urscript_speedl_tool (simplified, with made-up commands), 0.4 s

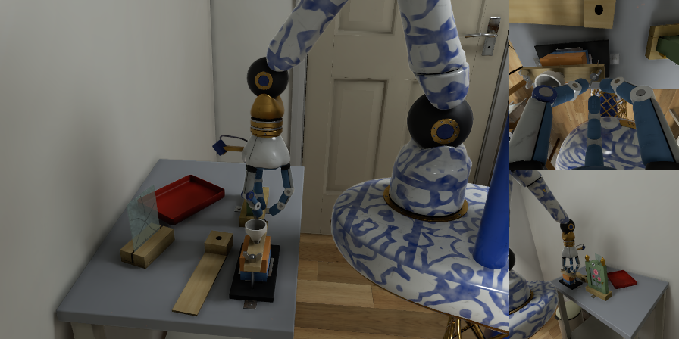R 18 495 803, -2 99 -14, 67 12 73, 18, tips 0 -17 147, 15 9 147, -15 9 147. Base. Camera 608, 0 46 89, 100 0 0

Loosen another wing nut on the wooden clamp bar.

speedl(in_tool([-0.001, 0.004, 0.040, -0.01, 0.01, -0.40]), a=5)
rq_move(222)
set_thumb([0.000, 0.000, 0.000])
set_index([0.000, 0.000, 0.000])
set_middle([0.000, 0.000, 0.000])
set_base([0.000, 0.000, 0.000])
